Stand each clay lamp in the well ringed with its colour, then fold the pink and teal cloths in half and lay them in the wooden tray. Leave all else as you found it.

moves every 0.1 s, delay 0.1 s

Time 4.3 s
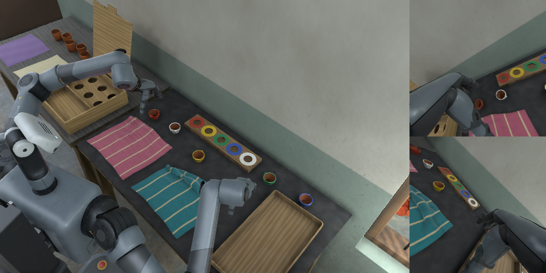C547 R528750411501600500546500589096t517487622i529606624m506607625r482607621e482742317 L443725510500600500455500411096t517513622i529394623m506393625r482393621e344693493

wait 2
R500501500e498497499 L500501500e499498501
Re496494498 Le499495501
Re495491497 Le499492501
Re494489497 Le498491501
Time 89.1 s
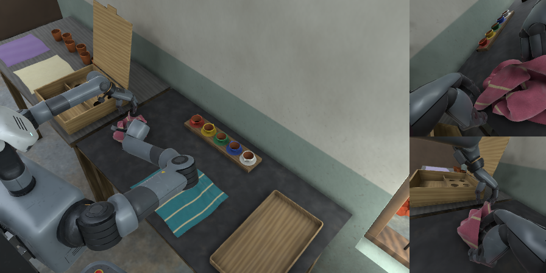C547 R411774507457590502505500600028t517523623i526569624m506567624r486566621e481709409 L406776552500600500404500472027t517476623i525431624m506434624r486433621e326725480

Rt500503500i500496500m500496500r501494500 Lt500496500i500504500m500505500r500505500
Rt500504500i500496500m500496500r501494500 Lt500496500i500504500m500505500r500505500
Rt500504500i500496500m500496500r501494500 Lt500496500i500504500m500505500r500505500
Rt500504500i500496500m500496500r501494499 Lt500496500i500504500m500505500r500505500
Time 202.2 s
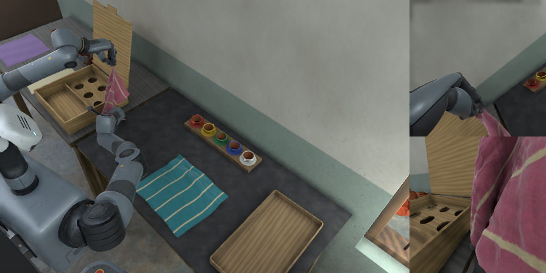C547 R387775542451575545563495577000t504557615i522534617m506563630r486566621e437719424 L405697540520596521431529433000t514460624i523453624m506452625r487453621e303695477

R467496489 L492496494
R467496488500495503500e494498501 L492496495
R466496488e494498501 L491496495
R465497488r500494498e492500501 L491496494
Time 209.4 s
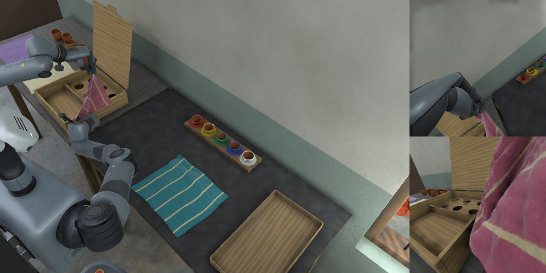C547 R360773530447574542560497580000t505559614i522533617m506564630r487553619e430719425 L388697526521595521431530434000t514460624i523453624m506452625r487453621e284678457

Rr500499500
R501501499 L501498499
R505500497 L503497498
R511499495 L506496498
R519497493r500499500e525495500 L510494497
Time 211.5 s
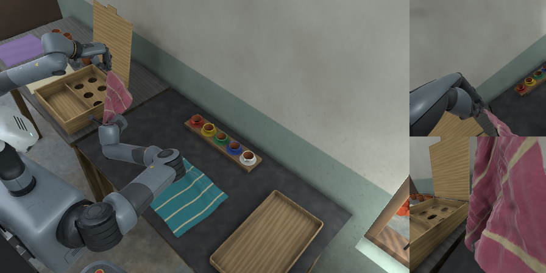C547 R396762517448574543560496580010t518540620i525566623m506567623r486567621e470710416 L406689520521595521431530434000t514460624i523453624m506452625r487453621e299690475

Rt499494502i500502501m500499501r500497500
hold
Rt500497501r500498500
Rt500498501i500501500
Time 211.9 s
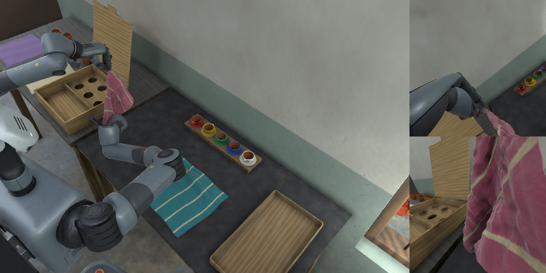C547 R396763516448574543560496580016t517534622i525568624m506566624r486564621e471710416 L406689520521595521431530434000t514460624i523453624m506452625r487453621e299690475

Rt500498501
L500500500
Rt500499500r500499500
Rt500499500
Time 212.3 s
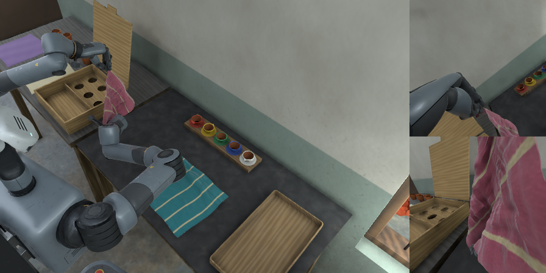C547 R396763516448574543560496580019t517532623i525568624m506566624r486563621e471710416 L406689520521595521431530434000t514460624i523453624m506452625r487453621e299690475

hold
hold
hold
hold
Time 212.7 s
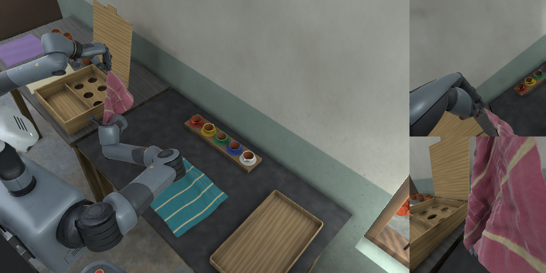C547 R396763516448574543560496580020t517531623i525568624m506566624r486562621e471710416 L406689520521595521431530434000t514460624i523453624m506452625r487453621e299690475

hold
hold
hold
hold
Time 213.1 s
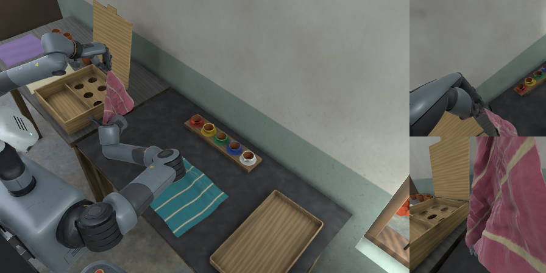C547 R396763516448574543560496580020t517531623i525568624m506566624r486562621e471710416 L406689520521595521431530434000t514460624i523453624m506452625r487453621e299690475

hold
hold
hold
hold
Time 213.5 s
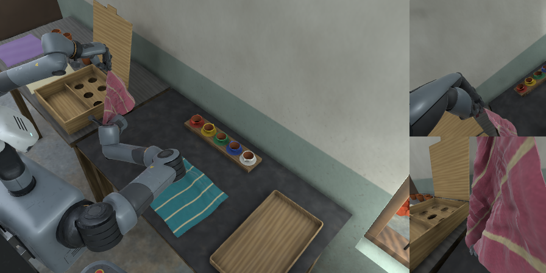C547 R396763516448574543560496580020t517531623i525568624m506566624r486562621e471710416 L406689520521595521431530434000t514460624i523453624m506452625r487453621e299690475

hold
hold
hold
hold
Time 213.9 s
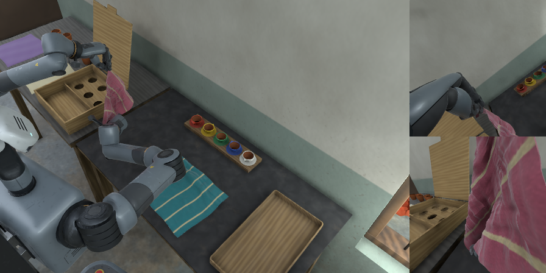C547 R396763516448574543560496580020t517531623i525568624m506566624r486562621e470710416 L406689520521595521431530434000t514460624i523453624m506452625r487453621e299690475

R502499499t500498500i500501500m500501500r500501500
R504499497t500494500i500503500m500504500r499506501
R508498494t500489500i501506500m500508500r499511500
R512497492t500489500i501506500m500508500r499511500
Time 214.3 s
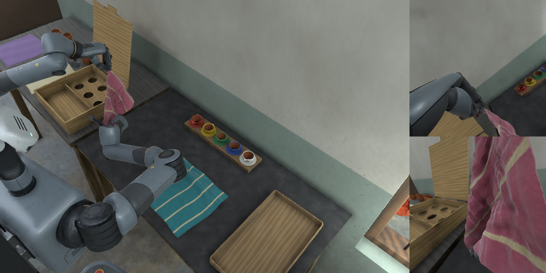C547 R397762515448574543560496580025t517528623i526570624m506569624r486566621e471710416 L406689520521595521431530434000t514460624i523453624m506452625r487453621e299690475

R513496491500500501500m500506500r499508500
R513496491
R513496491e512493492
R511496492
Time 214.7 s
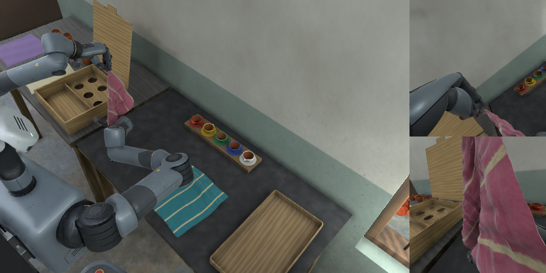C547 R402761511447573543560497580041t517519623i526575624m506576624r485575621e477709412 L406689520521595521431530434000t514460624i523453624m506452625r487453621e299690475

R508497494
R506498496
R503499498
R501500499
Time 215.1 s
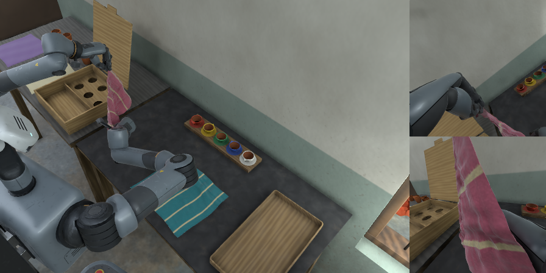C547 R406759509447573543560497580041t517518623i526576624m506576624r485576621e481707409 L406689520521595521431530434000t514460624i523453624m506452625r487453621e299690475

hold
hold
hold
hold
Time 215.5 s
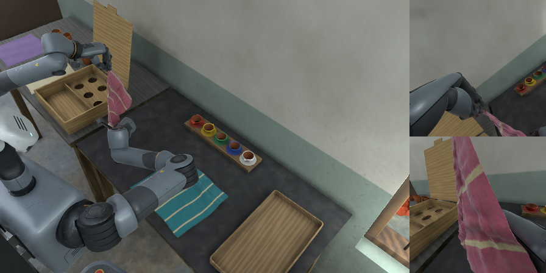C547 R406760509447573543560497580041t517518623i526576624m506576624r485576621e481707409 L406689520521595521431530434000t514460624i523453624m506452625r487453621e299690475

hold
hold
R503499497
R507497494
R513495490
